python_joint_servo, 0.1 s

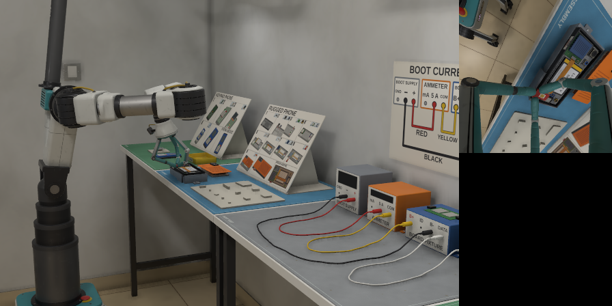R joints 104 42 -91 126 -101 90 -94, 452 -90 38, 27 -3 -96, 96 -1 27, 10, tips 0 -6 167, 12 7 167, -13 6 167. Torso joints 244. Base. Camera -232 -2102 518, 40 90 -19, 91 -41 0
arm.servo_j([1.808, 0.725, -1.595, 2.204, -1.763, 1.571, -1.648])
arm.gripper.move(0.010)
arm.move_thumb(0.000, -0.006, 0.167)
arm.move_index(0.012, 0.007, 0.167)
arm.move_middle(-0.013, 0.006, 0.167)
torso.move(0.244)
base.move(0.000, 0.000, 0.000)

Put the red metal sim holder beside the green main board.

arm.servo_j([1.816, 0.511, -1.596, 2.159, -1.752, 1.604, -1.479])
arm.gripper.move(0.000)
arm.move_thumb(0.000, -0.003, 0.165)
arm.move_index(0.008, 0.005, 0.165)
arm.move_middle(-0.008, 0.003, 0.164)
torso.move(0.242)
